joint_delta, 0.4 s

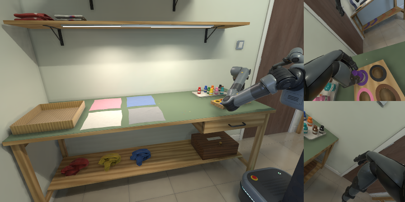R joints 29 61 -8 133 55 -100 48, 520 -249 205, 0 0 -100, 100 0 0, 96, tips 17 -13 122, 29 106 123, 6 107 125, -18 107 121. L joints 28 39 -23 124 61 -85 -4, 512 88 79, 0 0 -100, -50 87 0, 18, tips 17 -29 124, 25 -63 124, 6 -65 124, -14 -43 56. Torso joints 530. Base. Camera -601 1061 489, 92 -16 -36, -17 -98 -2

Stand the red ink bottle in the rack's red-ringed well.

L500500500500500500500521t500511500i501488500m500491500r500502509
